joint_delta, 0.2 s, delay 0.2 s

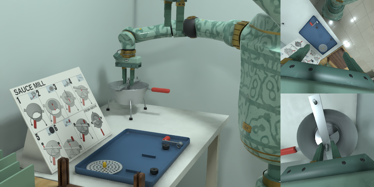R joints 102 75 -112 58 -108 94 -101, 421 -648 147, 0 0 -100, 82 -58 0, 24. L joints 139 1 -100 68 -88 122 -155, 410 -35 472, 0 0 -100, 0 100 0, 110. Torso joints 385. Base. Camera 841 1307 612, -23 -94 -25, -97 23 1

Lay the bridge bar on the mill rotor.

R499500499503498497504514 B500500500
